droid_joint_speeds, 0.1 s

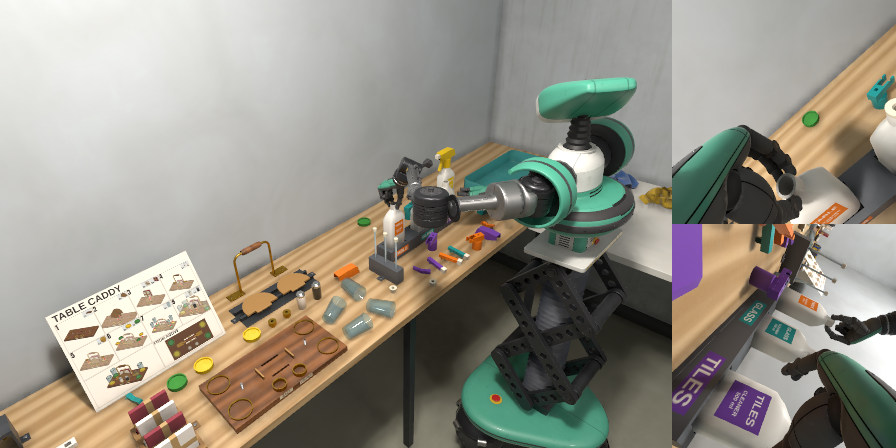R joints 41 62 -79 120 -53 -26 30, 482 -102 135, 97 -2 -24, 3 100 3, 96, tips 15 -9 124, 24 101 126, 6 103 125, -10 40 66, -21 39 59. L joints 99 61 -101 108 64 -55 49, 544 216 223, 2 -2 -100, -99 13 -2, 19, tips 16 -27 124, 24 -61 126, 6 -61 126, -10 -42 56, -22 -41 51. Torso joints 317. Base. Camera -483 1370 1100, 65 -55 -52, -68 -73 -7

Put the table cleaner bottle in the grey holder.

[0.00, 0.00, 0.00, 0.00, 0.00, 0.00, 0.00, 0.00, 0.000, 0.000, 0.000, 0.000, 0.000, 0.000, 0.000, 0.000, 0.000, 0.000, 0.000, 0.000, 0.000, 0.000, 0.000, -0.16, -0.03, -0.04, -0.04, -0.17, 0.13, 0.09, 0.96, 0.000, 0.000, 0.000, 0.000, 0.000, 0.000, 0.000, 0.000, 0.000, 0.000, 0.000, 0.000, 0.000, 0.000, 0.000, 0.000, 0.000, 0.000, 0.00]
